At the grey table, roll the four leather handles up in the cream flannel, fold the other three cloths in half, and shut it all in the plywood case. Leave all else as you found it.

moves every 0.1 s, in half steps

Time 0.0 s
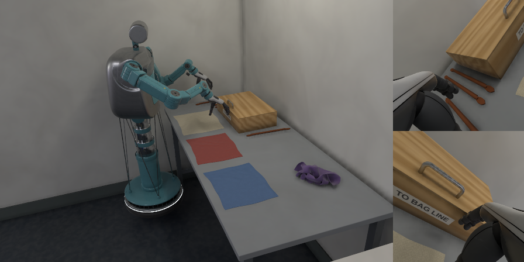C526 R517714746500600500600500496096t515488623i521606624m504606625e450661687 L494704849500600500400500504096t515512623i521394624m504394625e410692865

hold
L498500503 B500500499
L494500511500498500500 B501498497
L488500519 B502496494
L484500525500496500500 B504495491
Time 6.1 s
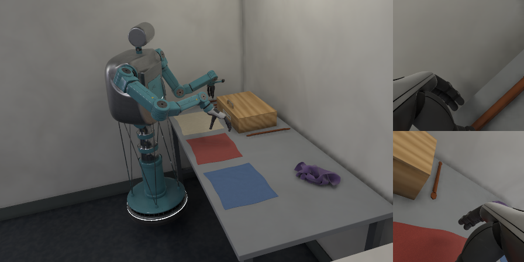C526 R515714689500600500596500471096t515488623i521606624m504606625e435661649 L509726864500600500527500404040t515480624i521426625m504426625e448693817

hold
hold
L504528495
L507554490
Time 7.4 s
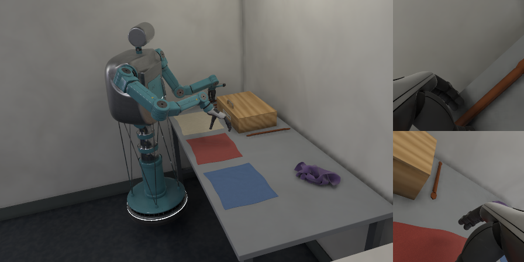C526 R515714689500600500596500471096t515488623i521606624m504606625e435661649 L511734863500600500528500404040t515480624i521426625m504426625e448693815

L500506500
L500506500
L500506500
L500506500
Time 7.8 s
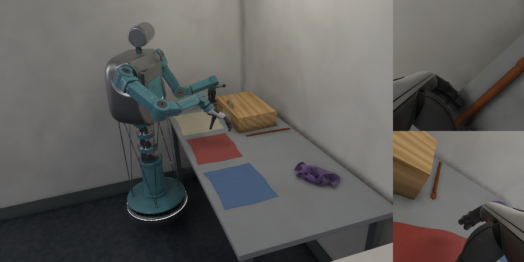C526 R515714689500600500596500471096t515488623i521606624m504606625e435661649 L511735863500600500528500404040t515480624i521426625m504426625e448693815

L500500500
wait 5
Li500501500
Lt500496500i500505500m500505500
hold
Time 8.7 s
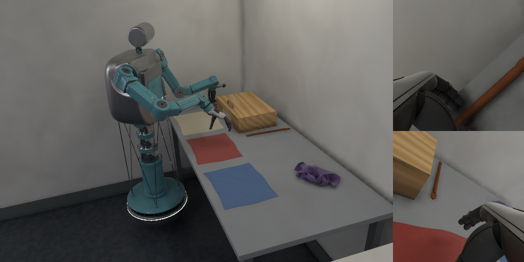C526 R515714689500600500596500471096t515488623i521606624m504606625e435661649 L511735863500600500528500404038t515480624i521427625m504427625e448693815

Lt500496500i500505500m500505500
Lt500496500i500505500m500505500
Li500505500m500505500
Lt500497500i500506500m500505500
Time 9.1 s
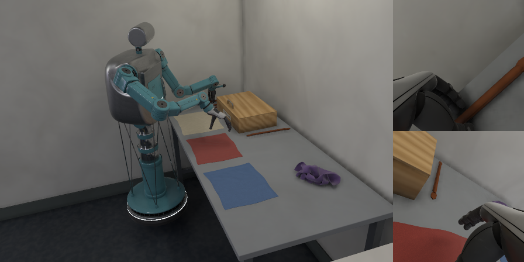C526 R515714689500600500596500471096t515488623i521606624m504606625e435661649 L511735863500600500528500404027t515475624i521433626m504433625e448693815

Lt500497500i500506500m500505500
Lt500496500i500506500m500505500
Li500506500m500505500
Lt500496500i500506500m500505500
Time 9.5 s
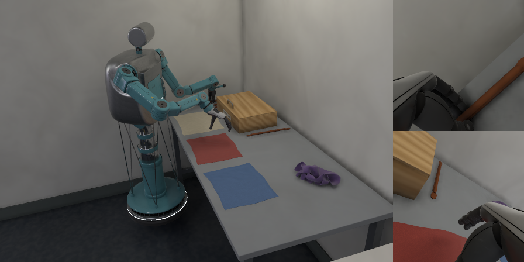C526 R515714689500600500596500471096t515488623i521606624m504606625e435661649 L511735863500600500528500404017t516471624i521440626m504439625e448693815

Lt499496500i500506500m500505500
Lt499500500i500502499m500505500
Lt500498500i500503499m500501500
Lt501491498i500506498m500501499
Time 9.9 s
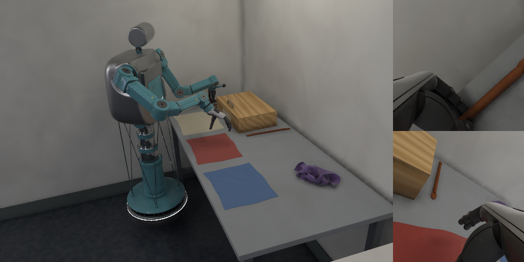C526 R515714689500600500596500471096t515488623i521606624m504606625e435661649 L511735863500600500528500404013t515471625i521444626m504443626e448693815

Lt502485496i499509497m500503498
Lt502482495i499511496m500504498
Lt501484495m500505498
Lt501483495i499512496m500506498
Lm500506497
Lt502484495
hold
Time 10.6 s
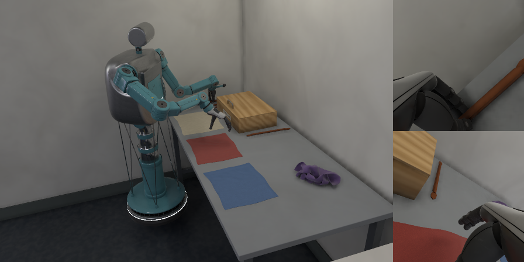C526 R515714689500600500596500471096t515488623i521606624m504606625e435661649 L511735863500600500528500404010t515469624i521444626m504444625e448693815

L500502500
L500498500t501489497i500509497m501503499
L500490500t501494498i500506498m501502499
L500486500
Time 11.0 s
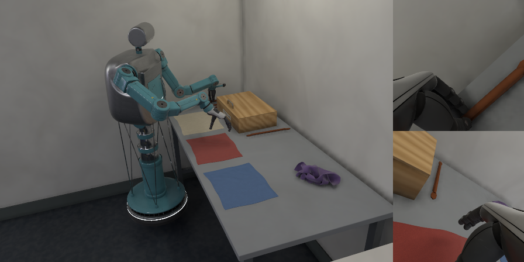C526 R515714689500600500596500471096t515488623i521606624m504606625e435661649 L511734863500600500528500404007t515467624i521446626m504444625e448693815

L500478500
L500476500t500494499
L500476500
L499482502
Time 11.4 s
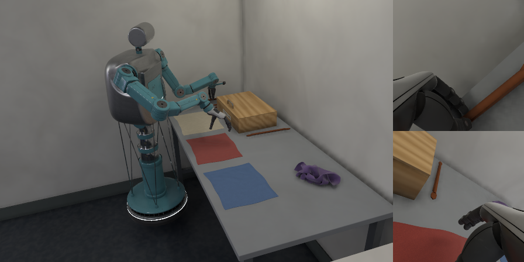C526 R515714689500600500596500471096t515488623i521606624m504606625e435661649 L511729863500600500528500404007t515467624i521446626m505445625e449693815

L499488502
hold
hold
L498500499
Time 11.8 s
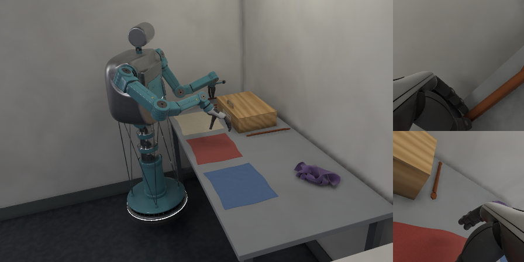C526 R515714689500600500596500471096t515488623i521606624m504606625e435661649 L510728863500600500528500404007t515467624i521446626m505445625e449693816

L486498492500502500500t502494498i500505498m500502499
L468496486500506500500
L453492480500512500500
L445490476500514500500
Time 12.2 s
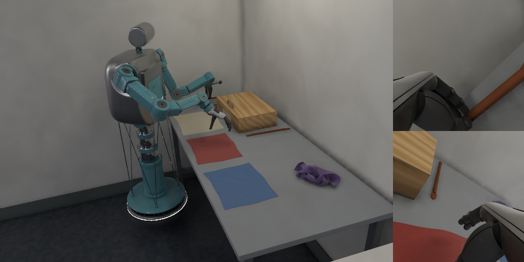C526 R515714689500600500596500471096t515488623i521606624m504606625e435661649 L503727860500600500522500402006t516467624i522446625m504445624e442695814

L442492471500514500500
L441492468500516500500
L445492464500518500500
L448494459502522501500e428510489
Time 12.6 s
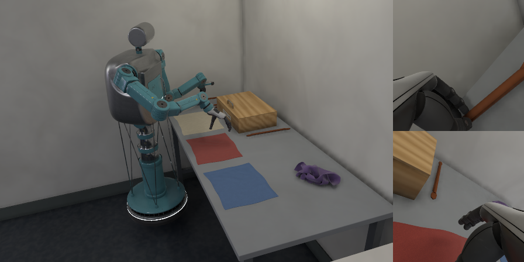C526 R515714689500600500596500471096t515488623i521606624m504606625e435661649 L491725853501600500509500400006t516467624i522446625m504445624e427699810

L455496454502524501500e430506490
L459498452499524502500e432502491
L463498450499526502500t499497499i499503499m500501500e433496510
L463500450499526502500t499497499m500501500e432494517
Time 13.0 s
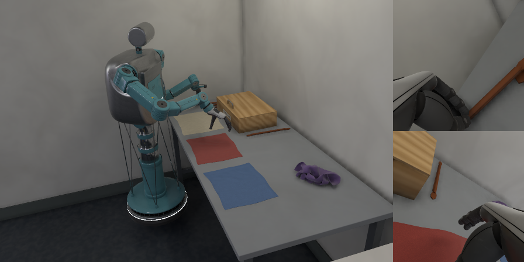C526 R515714689500600500596500471096t515488623i521606624m504606625e435661649 L482724842500600501490501400000t516462622i521450624m505447624e412700810

L470500460500520500500t499501502i500500502m500502502e447494510
L486500479t499501502m500502501
Lt500500502m500503501
L500500500499500502500t500496501
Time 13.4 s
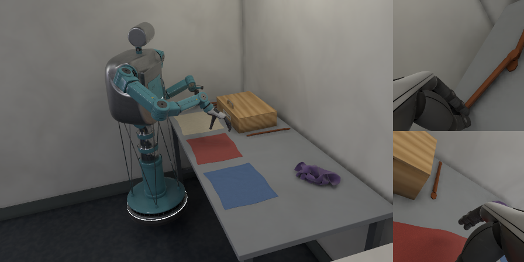C526 R515714689500600500596500471096t515488623i521606624m504606625e435661649 L479724838500600501484501401000t515463625i521450626m505449625e405699811

Lt500495500
hold
L500500500t501493497i500505498m500502499
Lt501490496i499507497m500503498
Lt500497499i500503499m500501500
Lt500497499
Lt501499500i500499500m500501499
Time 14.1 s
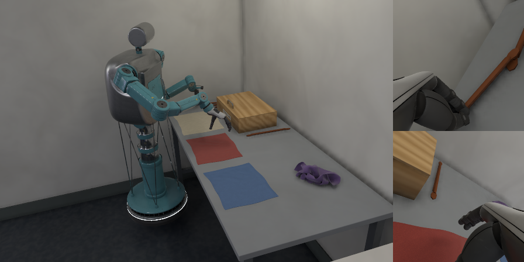C526 R515714689500600500596500471096t515488623i521606624m504606625e435661649 L479724838500600501484501401000t515459624i522449626m504451625e405699811

Lt500510502i500487503m500506493
Lt500523503i497465503m501512475
Lt498538502i496458501m502508459
Lt501538499i496461496m501500461
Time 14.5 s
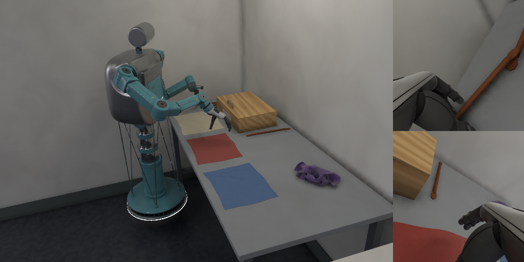C526 R515714689500600500596500471096t515488623i521606624m504606625e435661649 L479724838500600501484501401034t514487628i519413629m506463591e405699811

Lt501529497i496475495
Lt501519496i497487496
Lm500498497
Lm500498497
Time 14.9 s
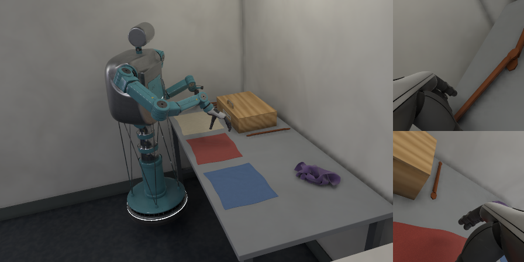C526 R515714689500600500596500471096t515488623i521606624m504606625e435661649 L479724838500600501484501401069t515511623i515397624m506457576e405699811

Lm500499498
L502500501t500494501i500506501
L505502506500498500500t500489501i500512501
L510502513500496500500t500488501i500512500
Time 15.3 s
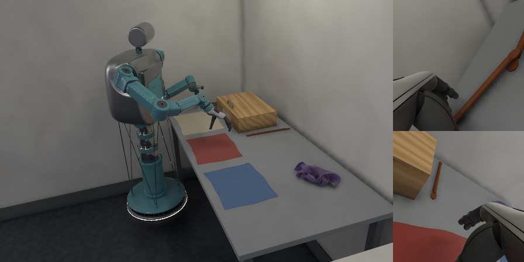C526 R515714689500600500596500471096t515488623i521606624m504606625e435661649 L480724839500600501485501401058t515504624i515406627m506457575e406699811

L517502518500494500500t500489499
L517504520500494500500t500490493i500507490
L517504520500494500500t500488485i500511483
L517504520498494499500t501489484i501510484
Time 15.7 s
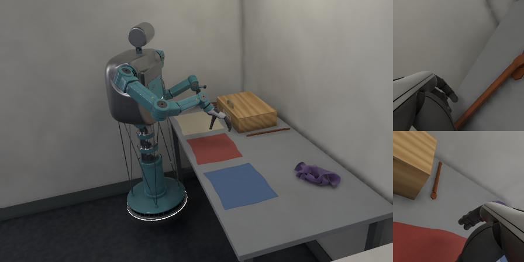C526 R515714689500600500596500471096t515488623i521606624m504606625e435661649 L484725843500600500489500401035t516489615i515420613m506457574e411700812

L518504519498494499500t501491488i501509490
L517504520500494500500t501489494i501509497
L516506519t499498499i500501499m500500499
L514512515500496500500t500499499i500501500m501500500
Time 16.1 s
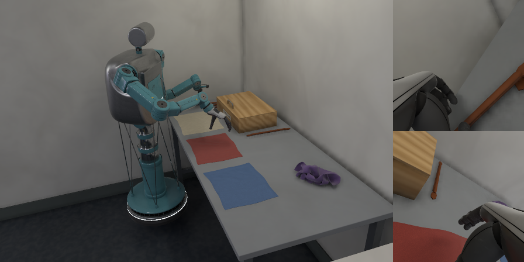C526 R515714689500600500596500471096t515488623i521606624m504606625e435661649 L487726847500600500493500400023t516480607i516427607m506457574e415700813

L508520509t500498500i500503500
L504520505
L502516501t500497500
L500510500t500499500i500501500m499500500
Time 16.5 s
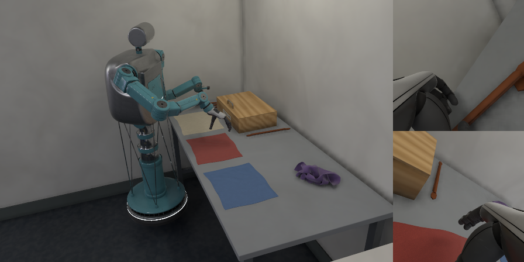C526 R515714689500600500596500471096t515488623i521606624m504606625e435661649 L488730848500600500494500400019t516478607i517431608m507457574e416700813

Lt500497499i500503499m499500499
L500502500t500499500i500500501m499500500
Li500501500
Lt501500500i500499500
hold
L500506500i500499500
